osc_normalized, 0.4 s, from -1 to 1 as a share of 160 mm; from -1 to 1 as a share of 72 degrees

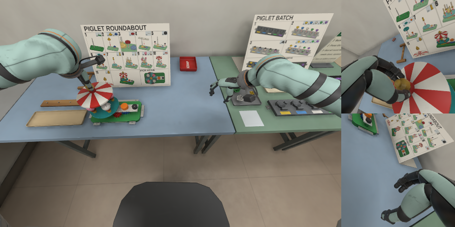R 514 -197 121, -1 0 -100, 70 71 0, 51, tips 13 8 105, 20 71 105, 5 71 106. L 504 317 188, -1 0 -100, -72 -70 1, 22, tips 13 -22 105, 20 -57 105, 5 -57 106. Base. Head 1 46. Camera 171 1 517, 54 1 -84, 2 -100 0

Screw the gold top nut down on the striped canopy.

[-0.002, 0.003, 0.002, 0.000, 0.000, 0.000, -0.25, 0.000, 0.000, 0.000, 0.000, 0.000, 0.000, 0.000, 0.000, 0.000, -0.004, 0.002, -0.003, 0.002, 0.003, -0.652, 0.86, 0.004, -0.080, -0.024, -0.006, 0.045, -0.012, 0.000, 0.041, -0.014, 0.000, 0.000, 0.000, 0.000, 0.000]
